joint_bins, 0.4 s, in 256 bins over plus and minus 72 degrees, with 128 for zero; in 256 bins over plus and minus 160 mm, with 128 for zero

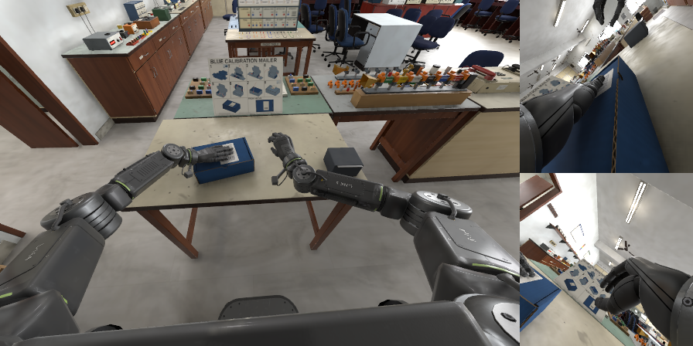R joints 53 42 -79 102 -43 -42 105, 625 -85 161, 78 26 -57, 54 18 82, 17, tips 12 24 104, 17 54 105, 4 54 106, -11 54 102, -23 56 92. L joints 58 32 -71 54 122 -39 -71, 653 141 34, 19 -28 -94, -49 80 -34, 26, tips 46 -88 62, 24 -121 81, 5 -131 84, -14 -123 81, -34 -103 71. Torso joints 777. Base. Head -4 50. Camera 130 -6 593, 64 -4 -77, -7 -100 0

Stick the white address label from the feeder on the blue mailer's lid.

128 128 128 128 128 128 128 53 128 128 128 128 128 128 128 128 128 128 128 128 128 128 128 126 133 134 125 130 121 121 75 128 128 128 127 128 127 127 129 129 128 129 128 128 128 128 128 128 128 128 128 128
